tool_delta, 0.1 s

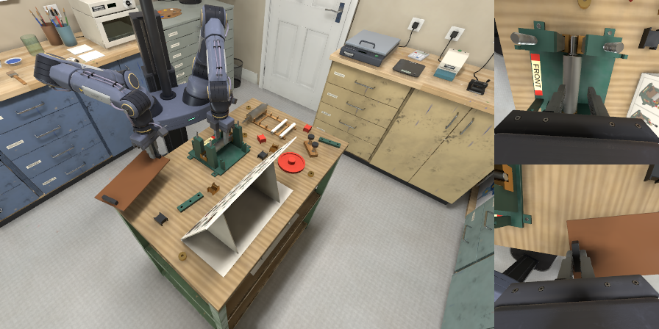R -333 666 648, 0 100 0, -39 0 -92, 12. L -84 688 769, 0 100 0, 77 0 -63, 40. Base. Camera 777, 3 74 67, 100 -4 0

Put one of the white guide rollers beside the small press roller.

R500500499499500500488 L516539482500500500500 B500500500
